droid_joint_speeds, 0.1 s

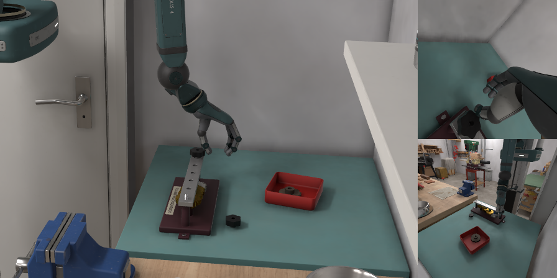R joints -17 67 110 -33 -2, 535 160 101, 1 -2 -100, 95 32 0, 31, tips 19 30 123, 22 76 125, 4 76 125. Torso joints 936. Camera 639 -1455 775, -7 93 -37, 100 9 3

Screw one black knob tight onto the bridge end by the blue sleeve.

[0.03, -0.03, 0.12, -0.03, -0.72, 0.55, -0.019, -0.018, -0.006, 0.000, 0.000, 0.000, 0.000, 0.000, 0.000, 0.000]
